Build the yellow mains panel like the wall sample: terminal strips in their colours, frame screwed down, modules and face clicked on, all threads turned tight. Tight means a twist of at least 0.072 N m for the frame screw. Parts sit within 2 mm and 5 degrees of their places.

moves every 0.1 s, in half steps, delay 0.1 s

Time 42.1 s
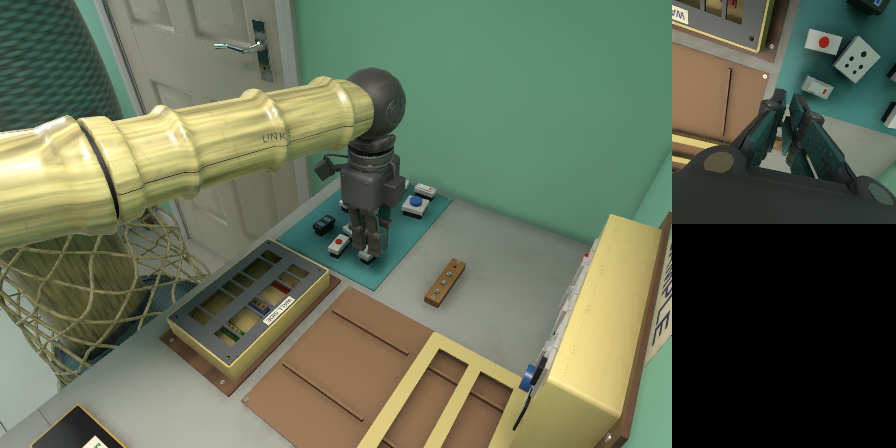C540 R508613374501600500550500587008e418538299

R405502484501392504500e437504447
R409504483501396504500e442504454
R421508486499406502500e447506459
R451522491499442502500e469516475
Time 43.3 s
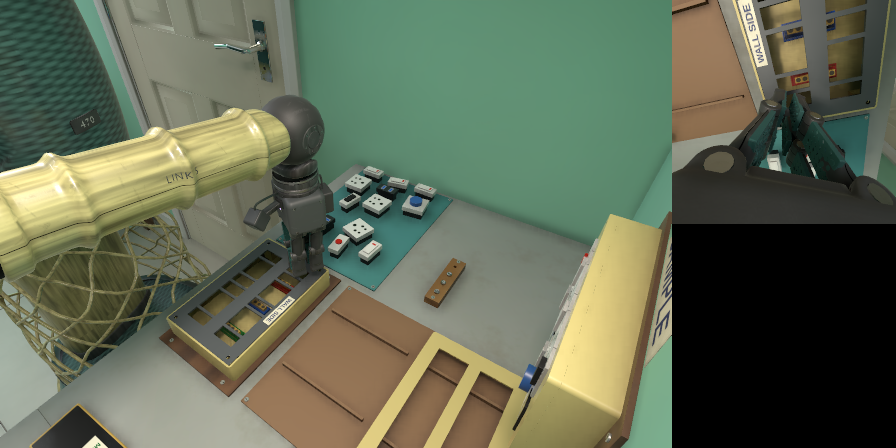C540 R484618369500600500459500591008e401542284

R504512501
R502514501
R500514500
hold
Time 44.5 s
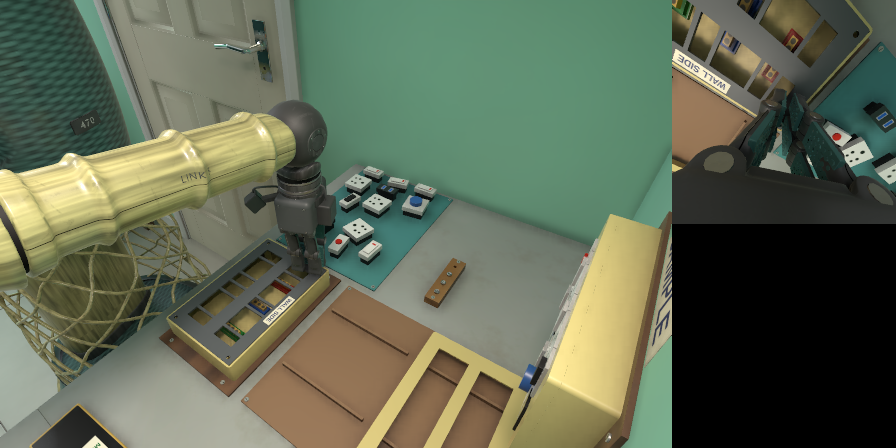C540 R485621373500600499536501593008e404543286

R511504513501602498500e512498509
R513504512501604498500e512498509
R514504508502606499500e509502506
R515504506502606499500e509502506
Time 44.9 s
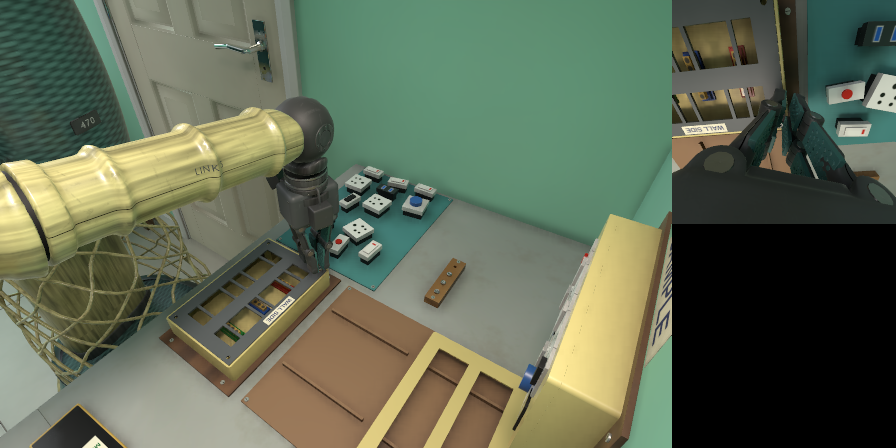C540 R487621375500600499590501543008e407542289

R516504502501606498500e509504506
R515504500501604498500e507498506
R515502498501606498500e503498503
R514502493500608500500e503498503
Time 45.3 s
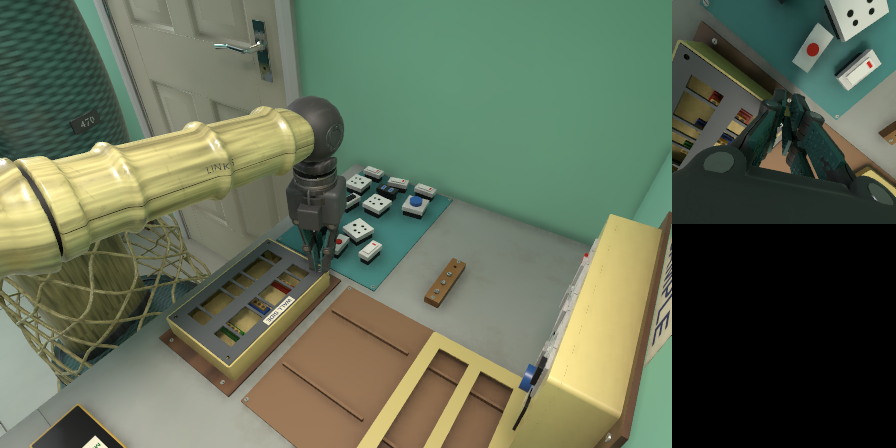C540 R491621376500600500594500467008e409542290

R513502491500610500500e503500503
R509502488501610498500e497500497
R505502487501608498500e495496497
R502502486500608500500e495496497
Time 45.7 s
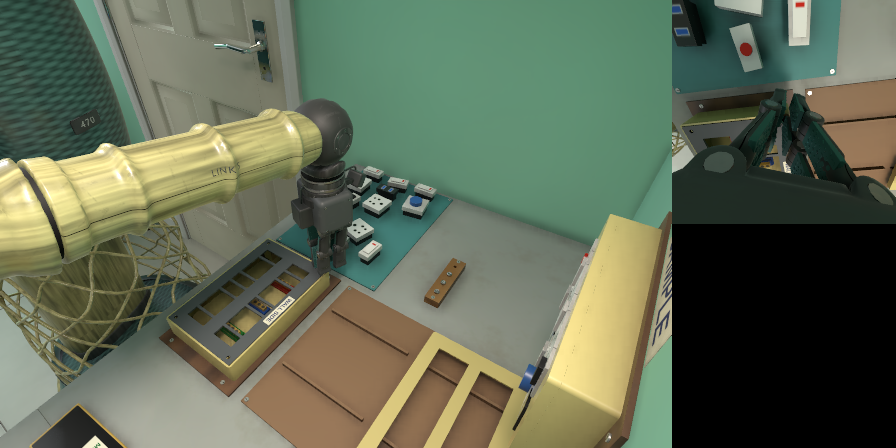C540 R493621373500600500541500409008e409541290

R500502485498606499500e495494497
R495502486498606499500e491494494
R493502488500604500500e491498494
R490502489500604500500e491498494
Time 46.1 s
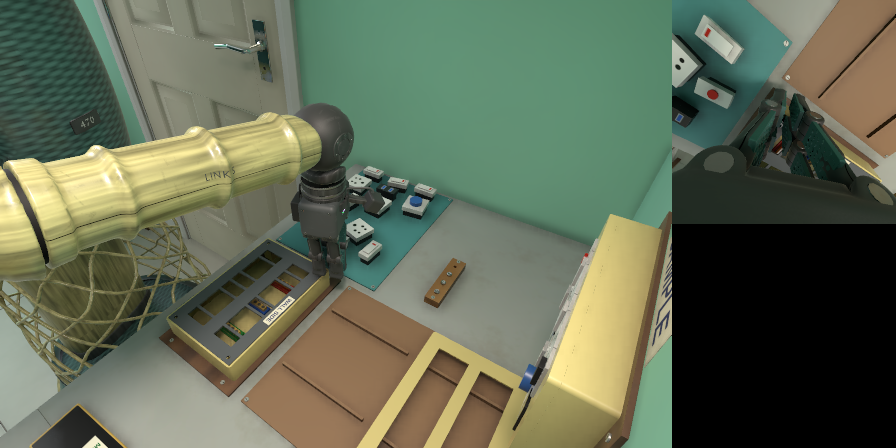C540 R493621370500600500463500407008e407540289

R488502491500604500500e489494493
R486502492500604500500e489496493
R485502496500604500500e489496493
R484504498500602500500e489492493
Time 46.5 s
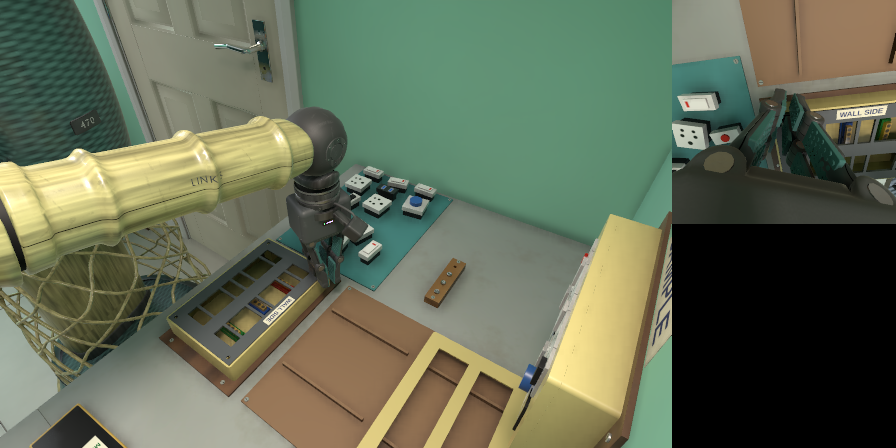C540 R491621367500600500409500459008e405539287

R485504500500590500500e493492496
R489504503500572500500e495496497
R493502504499548502500e497498497
hold
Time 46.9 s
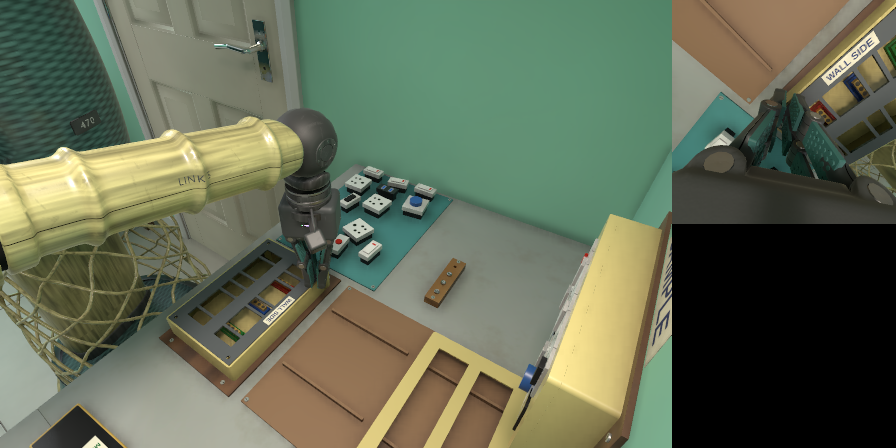C540 R489621367501600500401501514008e403538286

R499502502500504500500
hold
R499502502500498500510
R501502502498484501508
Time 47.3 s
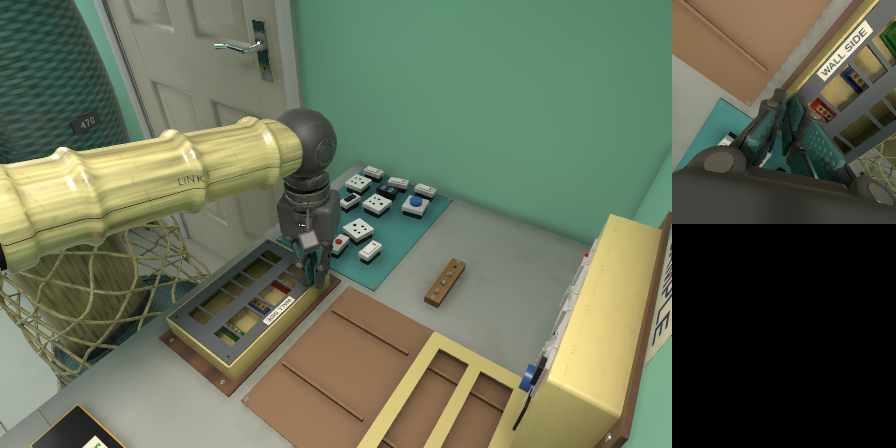C540 R488621367500600500403500523008e403537286

R506500502496460501500e509498506
R512496503496434501500e511500507
R514496504498414501500e511504507
R514498504498404499500e505502503
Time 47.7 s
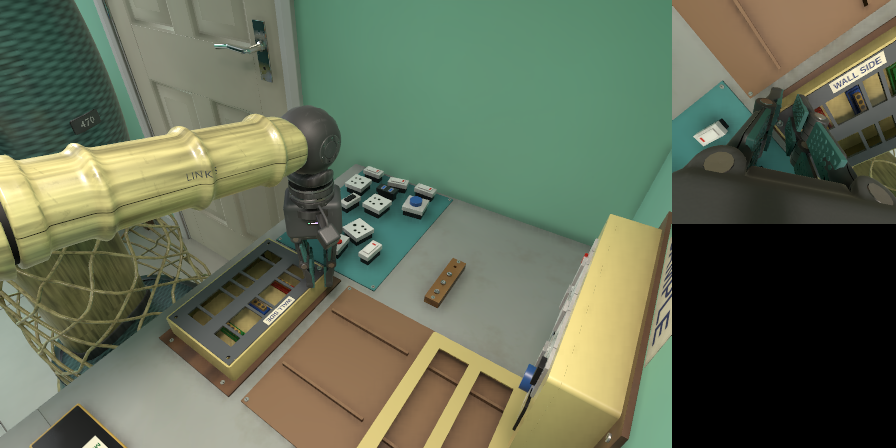C540 R490621367500600498401500487016e404537287

R513500507500400500500e505506503
R512498509500396500500e505504503
R512500511500396500500e507508504
R509500515500396500500e507508504
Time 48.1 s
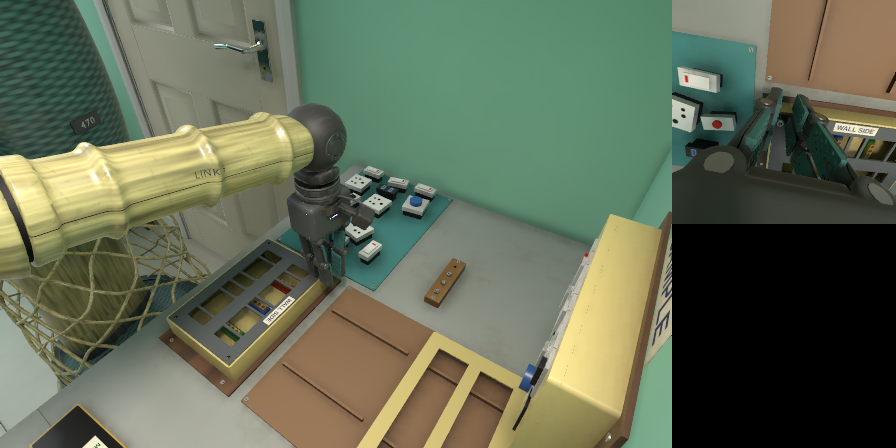C540 R492621368502600498430500429016e406538288

R504500516500396500500e505504503
R502500515500396500500e505506503
R500500516500396500500e505506503
R496500515500396500500e505508503
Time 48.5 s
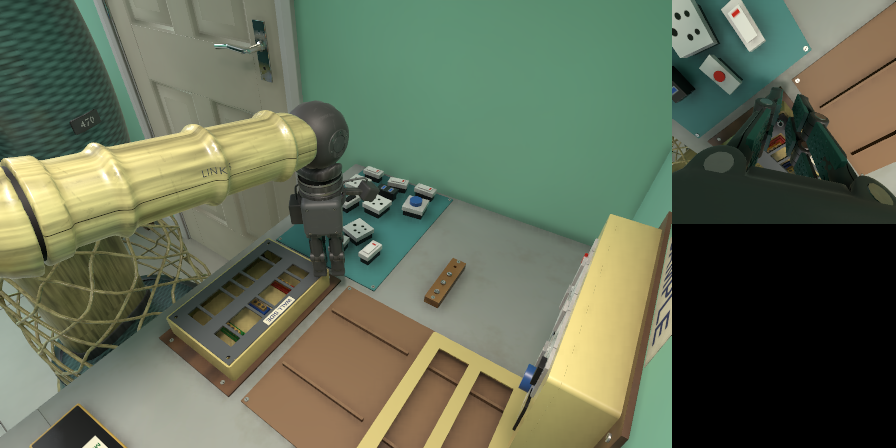C540 R493621371503600500500500400016e407540289

R494500515500396500500e502508501
R491500512500396500500e503506503
R489500512500396500500e500504500
R487498509500396500500e500506500
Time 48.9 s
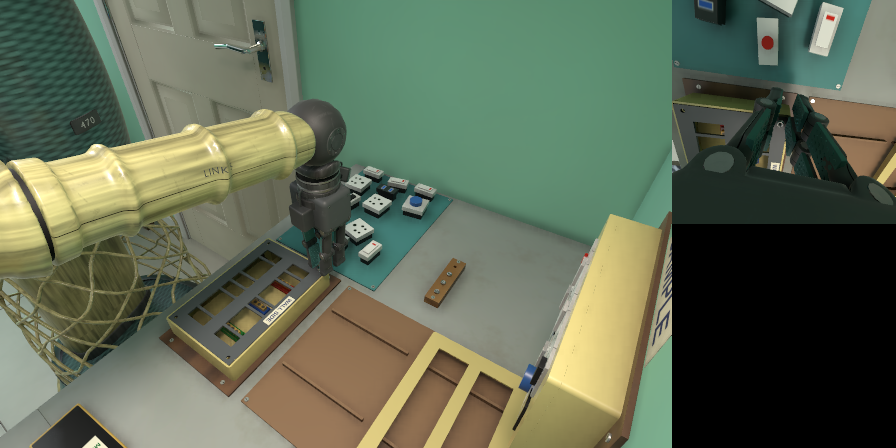C540 R492621375502600502577500436016e408541290

R484500506500396500500e497504497
R483502504499398502500e495508495
R485500500499398502500e495508495
R486500496500396500500e493506494
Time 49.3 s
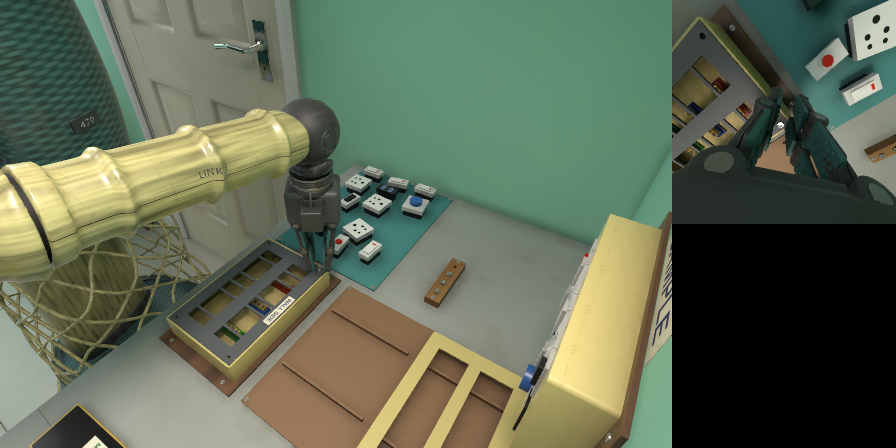C540 R489621376500600502600500508016e407542289

R487500495500396500500e491500494
R486498492500396500500e491502494
R488498489500398500500e491502494
R493500488499400502500e493502494
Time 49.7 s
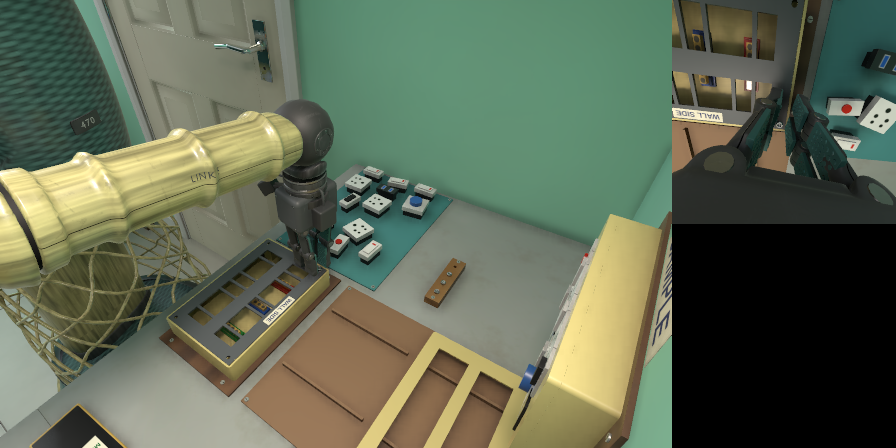C540 R486621374498600502565500576016e405543288

R495502488499400502500e493504494
R497502487500400500500e495502497
R500502485500404500500e495500497
R501500488500418500500e498502499
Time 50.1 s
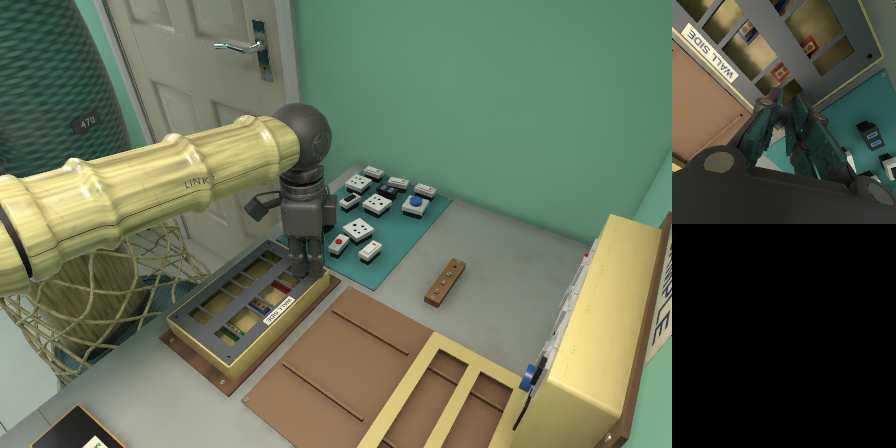C540 R485622371498600500496500600016e404544286

R502500492500440500484e497504497
R500500500500488500500e500500500
R498500506500536500500
R499500512500572500500e505502503
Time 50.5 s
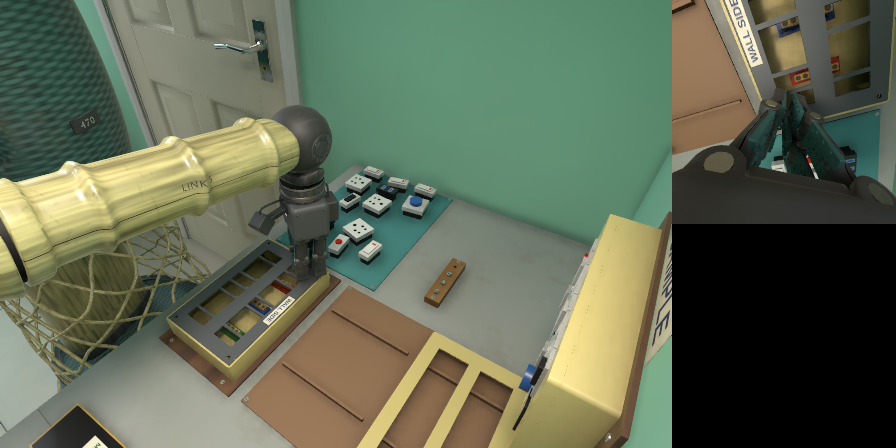C540 R485622370498600499470500595008e403544286

R500500516500592500500e505502503
R502500517500600500500e505500503
R504500516500600500500e505500503
R507500514501600498500e507496506
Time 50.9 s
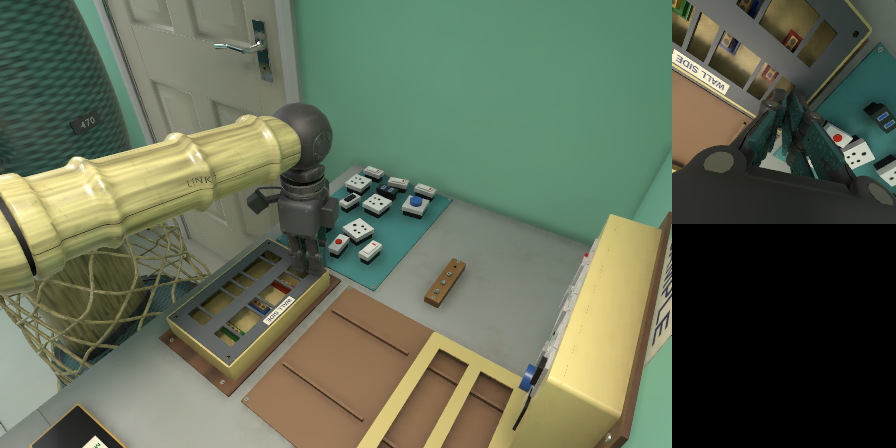C540 R485622373497600501536500593008e404544287

R509500513501602498500e510498509
R512500511500604500500e509500506
R514500508500604500500e509498506
R515500506501604498500e507496506
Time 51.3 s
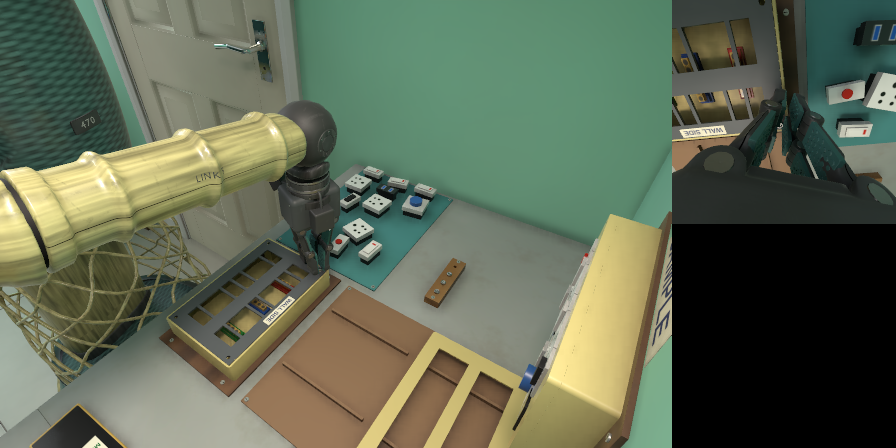C540 R487622375499600502591501542008e406543288

R514500502501604498500e503498503
R515500500501604498500e503496503
R513498497500602500500e503494503
R512498495500602500500e500496500
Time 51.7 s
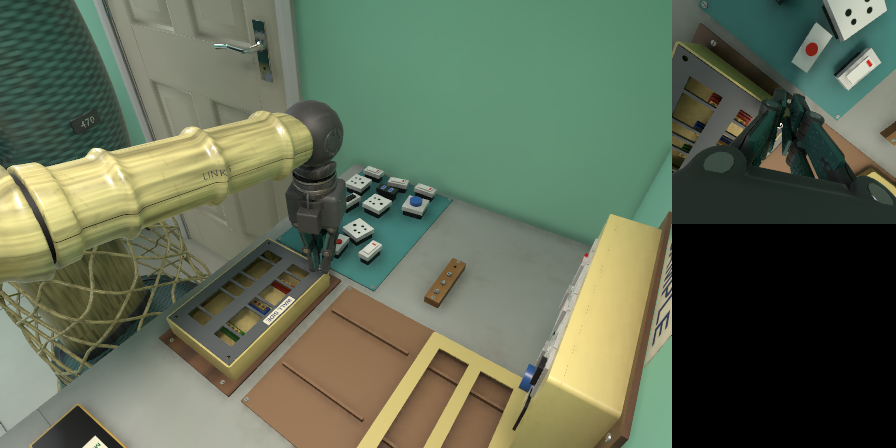C540 R491622375501600503594500466008e407542289

R510498492498604499500e500496500
R509498490498604499500e500496500
R507498487498604499500e498490499
R504498486501604498500e496490499
